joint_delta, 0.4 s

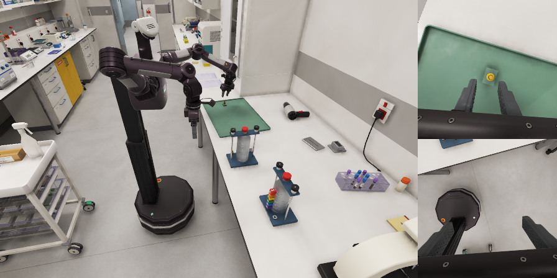R joints 15 134 -9 131 -66 37 130, 324 -378 314, 0 0 -100, 0 -100 0, 110. L joints 100 31 -139 55 -74 18 -134, 560 449 109, -15 32 -94, 91 41 0, 34. Torso joints 860. Base. Camera 365 -1264 901, 2 81 -59, 100 -4 -1

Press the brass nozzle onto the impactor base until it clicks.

R501501500500499502499500 L454480501437514496469500 T499 B500500500
